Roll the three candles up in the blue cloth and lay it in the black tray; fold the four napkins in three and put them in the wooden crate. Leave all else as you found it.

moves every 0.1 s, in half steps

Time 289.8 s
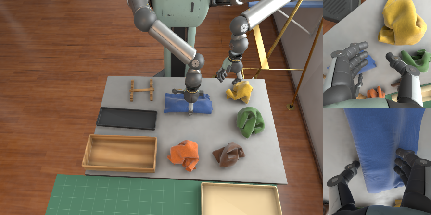C558 R528769424500600503507497600081t500450645i523549647m500548647r477548647e476665469 L576740445501600500579499438039t500529645i523472647m500472647r477472647e631648489

hold
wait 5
R496496502
hold
R498498502
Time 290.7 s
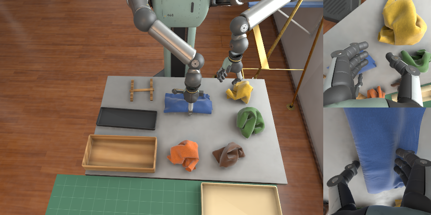C558 R528769424500600503507497600081t500450645i523549647m500548647r477548647e476665469 L576740445501600500579499438039t500529645i523472647m500472647r477472647e631648489

hold
Rt500502500i500499500m500499500r500499500
Rt500506500i500496500m500495500r500496500
Rt500509500i500492500m500492500r500492500
Rt500511500i500490500m500490500r500490500
Ri500489500m500489500r500489500
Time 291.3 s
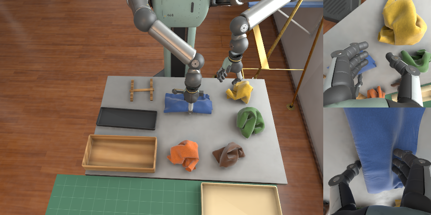C558 R528769424500600503507497600067t500457645i523542647m500542647r477542647e476665469 L576740445501600500579499438039t500529645i523472647m500472647r477472647e631648489

Rt500508500i500488500m500488500r500488500
R498500502t500501500i500488500m500488500r500488500
Rt500500499i500488500m500492500r500500499
R498500502t500500499i500487499m500501499
